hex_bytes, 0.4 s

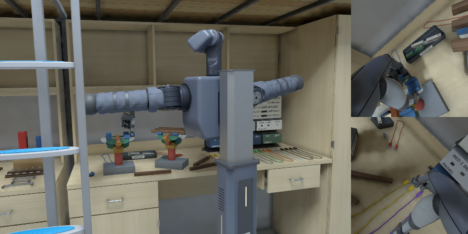R 316 321 1757, -10 96 -25, -67 12 73, 96, tips 15 -12 123, 21 106 124, 4 106 125, -13 107 122, -28 104 102. L -250 266 1575, -1 100 0, 24 0 -97, 17, tips 16 -25 124, 15 -69 125, 6 -44 69, -10 -41 61, -21 -40 55. Base. Camera 478, 0 11 99, 100 2 0

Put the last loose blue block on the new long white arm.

8008008008008008000008008008008008008008008008008008008008008008007FF7FF7F5800800800C377FD83D7FF8017C780080180081280180F8277FB80081C800800800
